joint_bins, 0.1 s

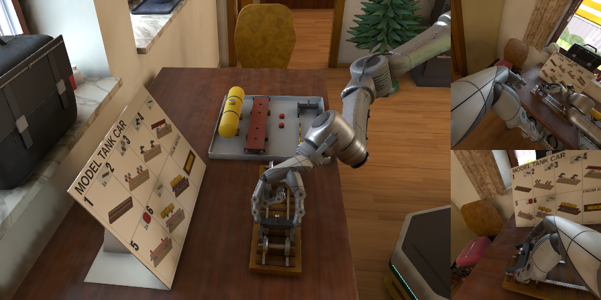R joints 74 9 -67 55 26 -45 120, 856 176 97, 28 69 -67, 92 -39 -2, 45, tips 12 8 134, 16 90 135, 7 49 68, -11 46 60. L joints -52 101 55 135 72 -30 109, 532 351 291, 31 -76 -57, -88 -45 12, 104, tips 9 10 133, 25 -112 135, 6 -113 135, -11 -113 131. Torso joints 576. Base. Camera 1066 740 707, -15 -80 -58, -97 22 -5

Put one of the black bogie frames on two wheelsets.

127 128 128 128 127 129 128 74 128 128 128 128 128 128 128 128 128 128 128 128 128 128 128 128 128 128 128 255 128 128 128 128 128 128 128 128 128 128 128 128 128 128 128 128
